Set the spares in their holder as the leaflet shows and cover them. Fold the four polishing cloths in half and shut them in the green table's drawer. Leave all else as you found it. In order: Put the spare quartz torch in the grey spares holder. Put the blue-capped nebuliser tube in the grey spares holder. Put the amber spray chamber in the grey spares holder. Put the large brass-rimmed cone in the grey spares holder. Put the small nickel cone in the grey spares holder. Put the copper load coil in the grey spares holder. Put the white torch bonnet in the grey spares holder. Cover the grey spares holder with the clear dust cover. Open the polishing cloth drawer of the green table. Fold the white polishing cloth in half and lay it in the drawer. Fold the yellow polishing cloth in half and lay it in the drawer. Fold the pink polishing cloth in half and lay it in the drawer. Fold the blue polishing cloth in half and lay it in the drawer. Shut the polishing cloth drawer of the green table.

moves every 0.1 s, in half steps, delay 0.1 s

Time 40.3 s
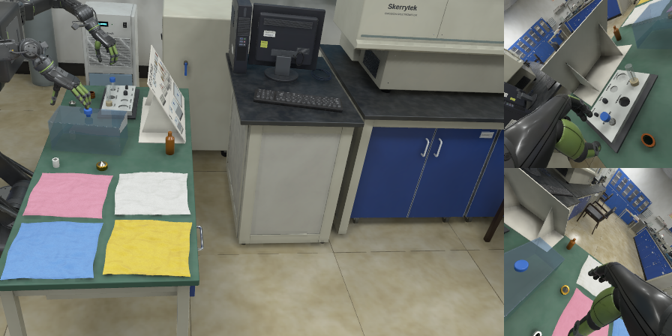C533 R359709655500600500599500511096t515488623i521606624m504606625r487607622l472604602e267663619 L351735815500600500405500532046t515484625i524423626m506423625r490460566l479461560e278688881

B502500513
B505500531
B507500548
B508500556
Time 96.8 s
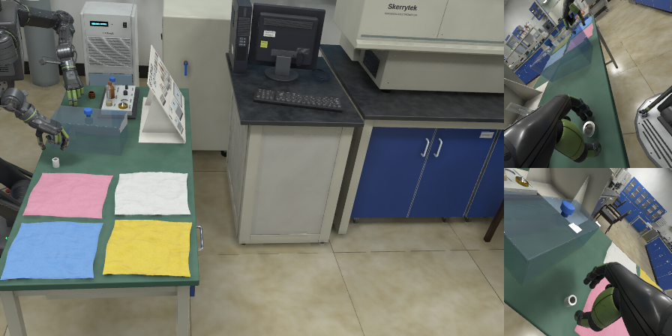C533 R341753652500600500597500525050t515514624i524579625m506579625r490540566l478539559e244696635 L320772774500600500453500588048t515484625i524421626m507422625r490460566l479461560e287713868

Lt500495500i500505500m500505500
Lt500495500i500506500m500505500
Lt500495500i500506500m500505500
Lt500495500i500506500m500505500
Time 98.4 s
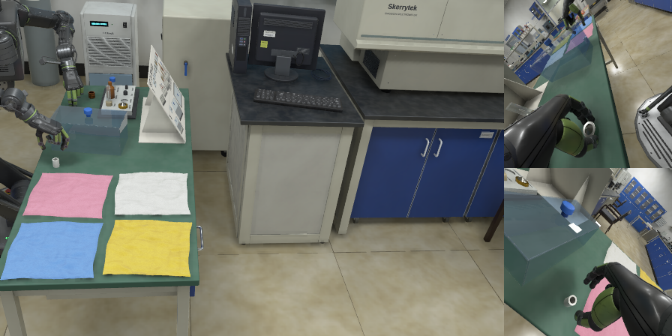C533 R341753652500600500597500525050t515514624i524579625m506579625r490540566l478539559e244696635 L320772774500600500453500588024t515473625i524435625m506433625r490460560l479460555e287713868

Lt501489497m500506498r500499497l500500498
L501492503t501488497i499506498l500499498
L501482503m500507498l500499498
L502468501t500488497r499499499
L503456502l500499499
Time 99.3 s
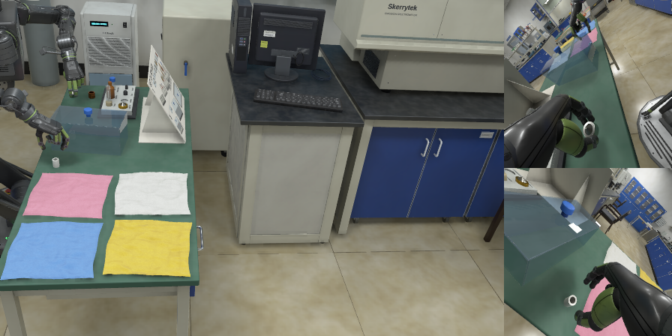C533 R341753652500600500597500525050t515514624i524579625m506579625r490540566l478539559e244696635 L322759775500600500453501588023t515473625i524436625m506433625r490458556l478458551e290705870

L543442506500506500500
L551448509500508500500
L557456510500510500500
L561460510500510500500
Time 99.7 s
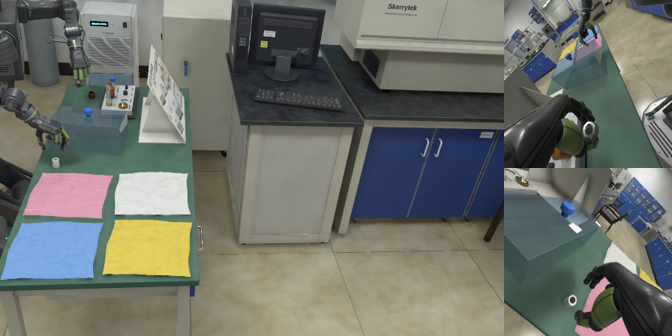C533 R341753652500600500597500525050t515514624i524579625m506579625r490540566l478539559e244696635 L331746776500600500457500590023t515473625i524436625m506433625r490457556l478458551e294696869

L564466510500508500500
L567474509500508500500
L571480509500508500500e531486474
L570484511500508500500
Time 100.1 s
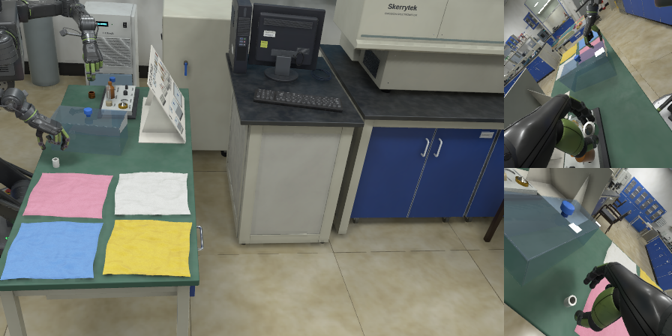C533 R341753652500600500597500525050t515514624i524579625m506579625r490540566l478539559e244696635 L345739777500600500463500593023t515473625i524436625m506433625r490457556l478458551e300692865

L570488511500508500500
L571490509500508500500
L569496508500506500500
L567508509501504498500
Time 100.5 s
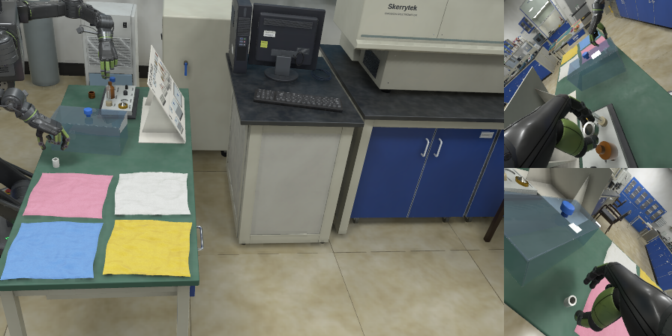C533 R341753652500600500597500525050t515514624i524579625m506579625r490540566l478539559e244696635 L361736779500600500469500595023t515473625i524436625m506433625r490457556l478458551e306692859

L561524510501504498500
L551542509
L535556507
L519566504e508530482
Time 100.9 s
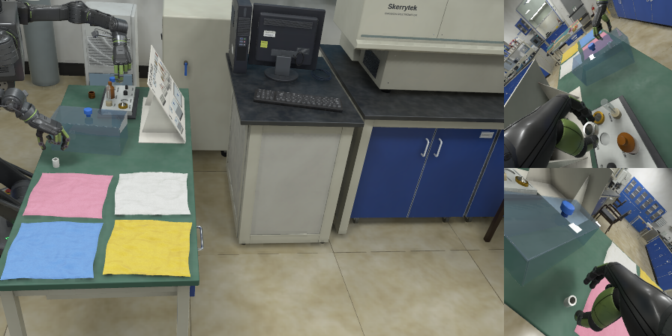C533 R341753652500600500597500525050t515514624i524579625m506579625r490540566l478539559e244696635 L375741781500600500472500596023t515473625i524436625m506433625r490457556l478458551e312696851

L508564502e502528489
L502556501e501528491
L499548502e500524493
L499534502
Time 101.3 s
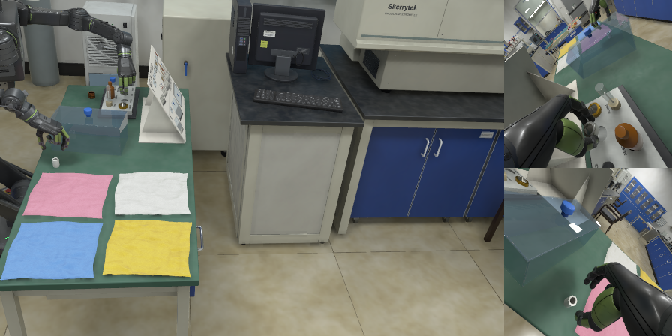C533 R341753652500600500597500525050t515514624i524579625m506579625r490540566l478539559e244696635 L377755781500600500472500596023t515473625i524436625m506433625r490457556l478458551e313702848

L499520502
hold
hold
hold
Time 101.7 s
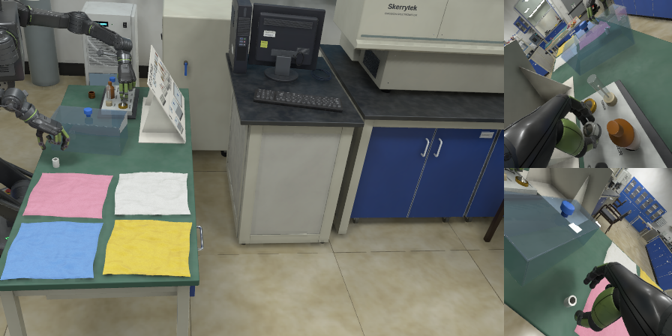C533 R341753652500600500597500525050t515514624i524579625m506579625r490540566l478539559e244696635 L377761781500600500472500596023t515473625i524436625m506433625r490457556l478458551e313705848

hold
hold
L497496501
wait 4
L499500502
hold
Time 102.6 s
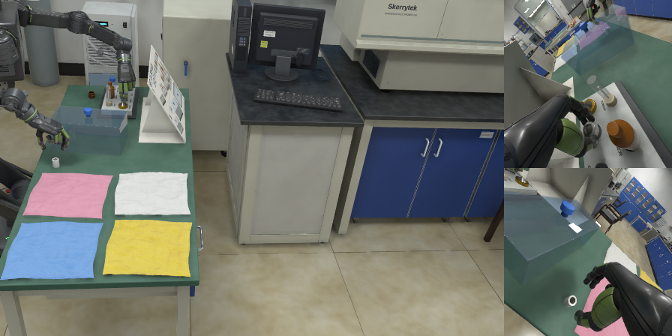C533 R341753652500600500597500525050t515514624i524579625m506579625r490540566l478539559e244696635 L377761781500600500472500596023t515473625i524436625m506433625r490457556l478458551e312705848

L497502501
L498504499t500485496
L500504500
L499504502
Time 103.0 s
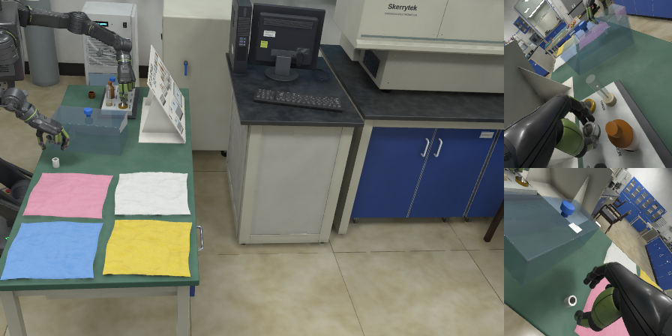C533 R341753652500600500597500525050t515514624i524579625m506579625r490540566l478539559e244696635 L377761781500600500472500596023t515473625i524436625m506433625r490457556l478458551e312706848

L499504502
L499504502
L499504502
L497504501
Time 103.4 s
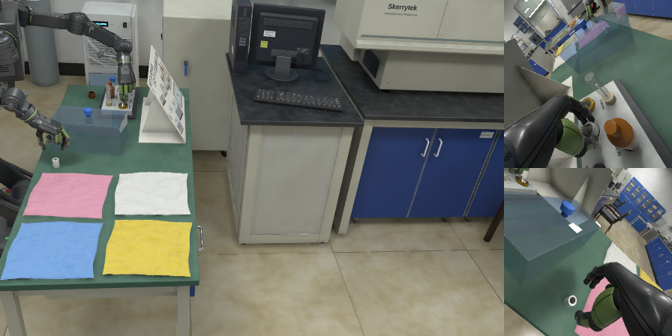C533 R341753652500600500597500525050t515514624i524579625m506579625r490540566l478539559e244696635 L377763781500600500472500596023t515473625i524436625m506433625r490457556l478458551e312706847

L497504501
L499504502
L499506502
L499498502
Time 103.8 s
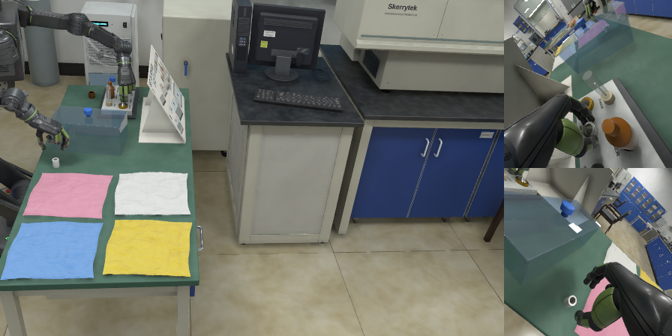C533 R341753652500600500597500525050t515514624i524579625m506579625r490540566l478539559e244696635 L377764781500600500472500596023t514473625i524436625m506433625r490457556l478458551e312707847

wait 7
L500498500
hold
L500498500
L502498501
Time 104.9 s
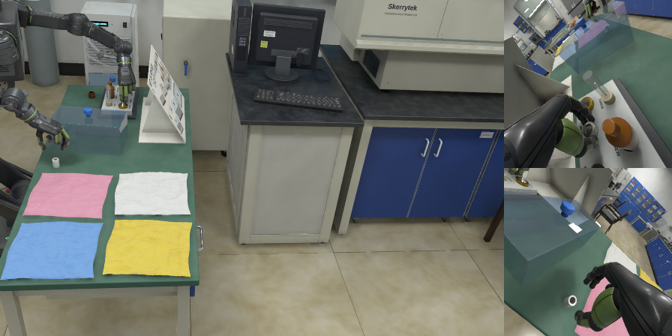C533 R341753652500600500597500525050t515514624i524579625m506579625r490540566l478539559e244696635 L377764781500600500472500596023t514473625i524436625m506433625r490457556l478458551e312707847

L502498501
hold
L500500500
L500502500
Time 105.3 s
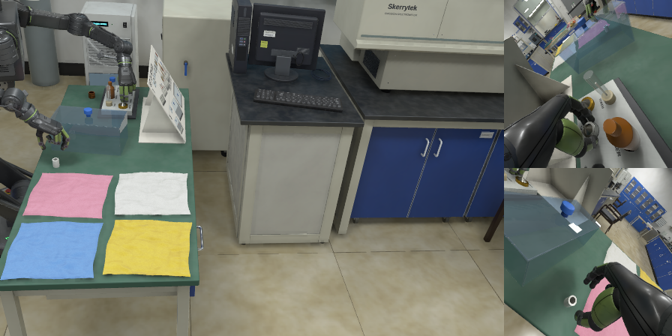C533 R341753652500600500597500525050t515514624i524579625m506579625r490540566l478539559e244696635 L378764781500600500472500596023t514473625i524436625m506433625r490457556l478458551e313707847

hold
L499498502
hold
hold
hold
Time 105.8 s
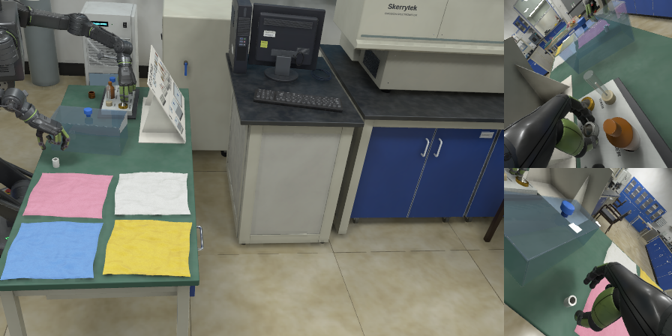C533 R341753652500600500597500525050t515514624i524579625m506579625r490540566l478539559e244696635 L378764781500600500472500596023t514473625i524436625m506433625r490457556l478458551e313707846

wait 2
Lt502486496i498506498m500507497
Lt501494499i499503499m500503499
Lt500501500i500499500m500499500
Lt500503500i501498500m500497500
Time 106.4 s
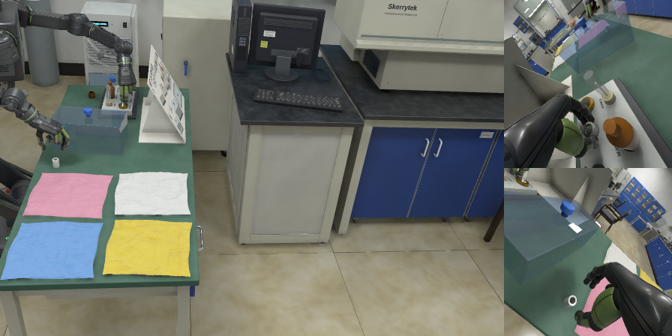C533 R341753652500600500597500525050t515514624i524579625m506579625r490540566l478539559e244696635 L378764781500600500472500596024t515473625i524435625m506433625r490457556l478458551e313707847

Lt500504500i500496500m500496500
Lt500507500i500492500m500493500r500502502l500501501
Lt500505500m500496500r500502506l501502505
Lr500500505l500501504
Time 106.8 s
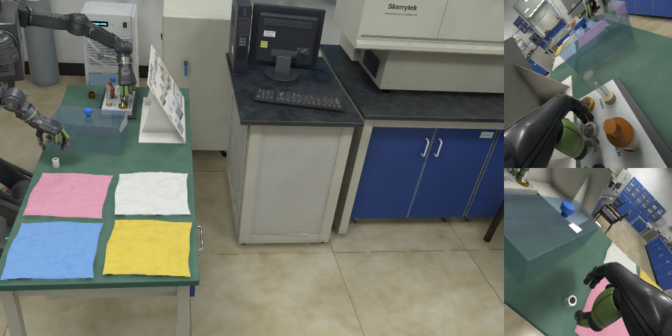C533 R341753652500600500597500525050t515514624i524579625m506579625r490540566l478539559e244696635 L378764781500600500472500596036t515479625i524429625m506426625r490459557l478459552e313707847

Lr500501503l501502504
Lr500500502l501502503
Ll501501503
Lt500499500r500500502
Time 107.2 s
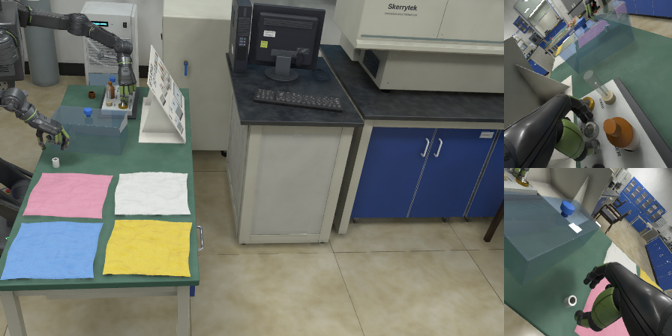C533 R341753652500600500597500525050t515514624i524579625m506579625r490540566l478539559e244696635 L378764781500600500472500596039t515481625i524427625m506426625r491459562l479462557e313707847

Lr499500502
Ll500500501
L500492500r500500502l500500501
L499480502
L499464502
L499452502
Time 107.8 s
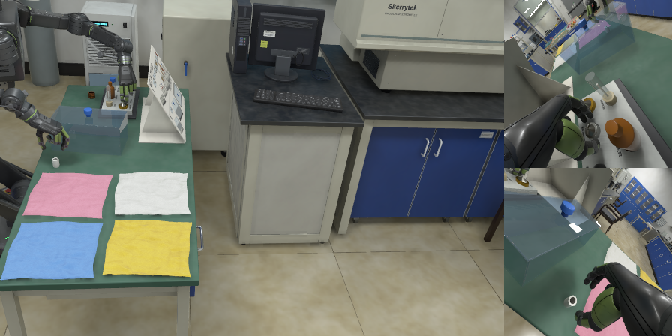C533 R341753652500600500597500525050t515514624i524579625m506579625r490540566l478539559e244696635 L378762780500600500472500596039t515480625i524427625m506426625r490459565l479461559e313706847

L499440502
L499434502t500501500i499499500m500499500
L492430507
L481434512t500502500i500498500m500498500e492462521
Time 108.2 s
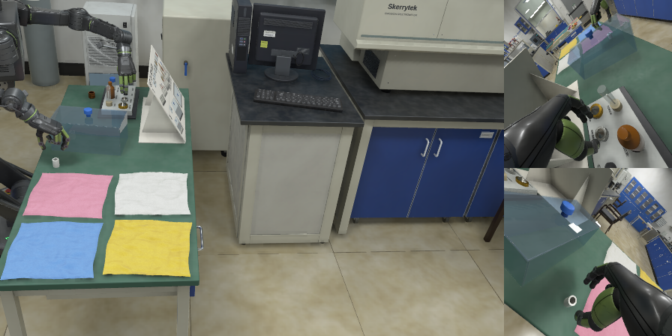C533 R341753652500600500597500525050t515514624i524579625m506579625r490540566l478539559e244696635 L378750781500600500472500596039t515480625i524426625m506426625r490459565l479461559e313701848

L468444523499498502500
L455456529499496502500t500502500i500498500
L446472533499494502500m500499500
L440486535500494500500t501502500i500498500m500499500
